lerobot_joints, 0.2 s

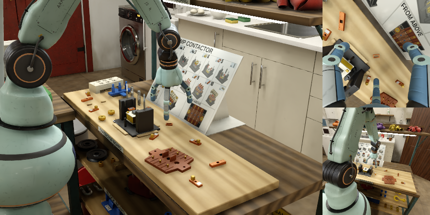R joints 7 21 119 21 28 45, 433 -18 99, 12 14 -98, 34 -94 -9, 135, tips 0 -75 147, 65 38 147, -66 38 147. Torso joints 283. Base. Camera -238 -1069 589, 48 79 -37, 86 -52 0
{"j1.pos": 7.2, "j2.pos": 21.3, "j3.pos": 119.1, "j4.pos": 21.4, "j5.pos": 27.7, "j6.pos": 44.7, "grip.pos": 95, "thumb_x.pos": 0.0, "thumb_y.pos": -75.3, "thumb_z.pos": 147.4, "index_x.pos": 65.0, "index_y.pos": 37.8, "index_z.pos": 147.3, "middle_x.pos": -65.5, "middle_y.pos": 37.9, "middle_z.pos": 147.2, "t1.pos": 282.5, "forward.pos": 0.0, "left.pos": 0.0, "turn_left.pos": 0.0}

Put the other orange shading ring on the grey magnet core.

{"j1.pos": 5.8, "j2.pos": 23.0, "j3.pos": 117.0, "j4.pos": 10.2, "j5.pos": 29.6, "j6.pos": 51.2, "grip.pos": 84, "thumb_x.pos": 0.0, "thumb_y.pos": -66.8, "thumb_z.pos": 146.7, "index_x.pos": 56.4, "index_y.pos": 32.5, "index_z.pos": 146.6, "middle_x.pos": -56.5, "middle_y.pos": 32.6, "middle_z.pos": 146.6, "t1.pos": 282.5, "forward.pos": 0.0, "left.pos": 0.0, "turn_left.pos": 0.0}
